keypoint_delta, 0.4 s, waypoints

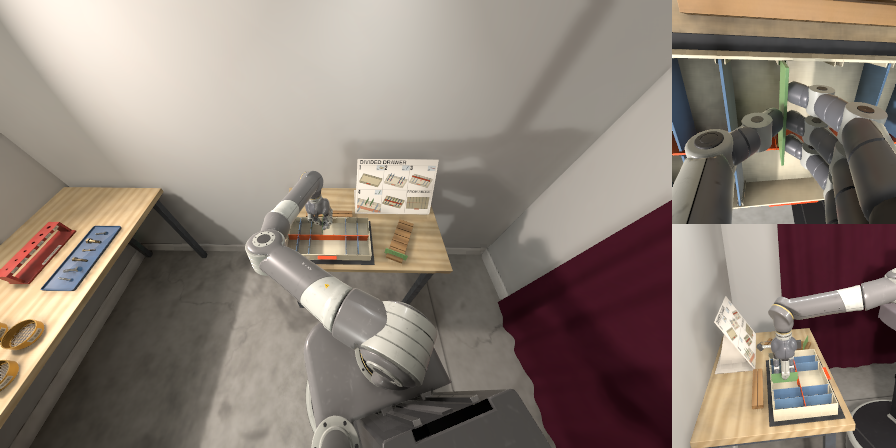R -69 897 701, 12 99 2, 99 -12 -3, 0, tips 0 -11 176, 30 9 178, 0 9 178, -30 10 178. Base. Camera 978, 0 79 61, 100 0 0

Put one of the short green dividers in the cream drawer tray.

R500503503500500495500500495t500520490i500490495m500488495r500490496 B500500500
